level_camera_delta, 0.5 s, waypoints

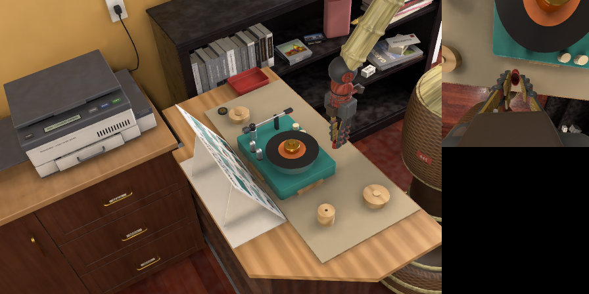R 245 1113 1098, -1 100 -1, -61 0 80, 21. Camera 1207, -9 71 70, 99 13 0

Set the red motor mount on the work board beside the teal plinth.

R496547541501492500493
